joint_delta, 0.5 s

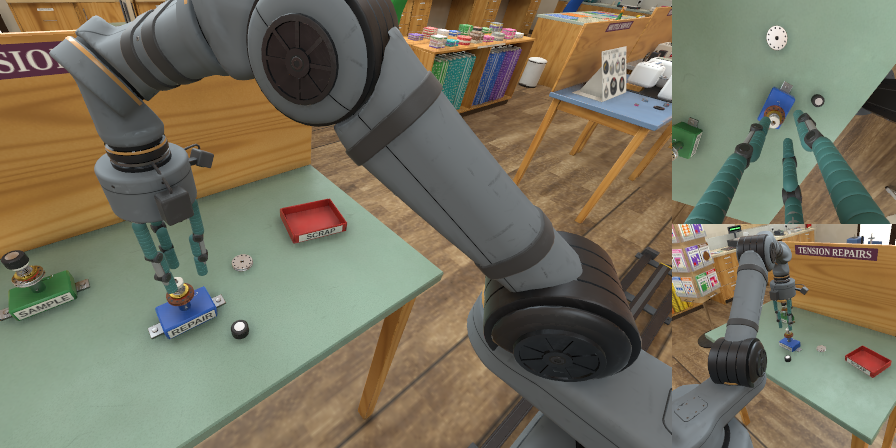R joints -6 -26 46 66 -23 81 -152, 604 261 994, -1 0 -100, -33 -94 0, 43. Torso joints 789. Base. Camera 200 292 1400, 58 -49 -65, -59 -80 7

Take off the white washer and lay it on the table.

R486515571456512463513500
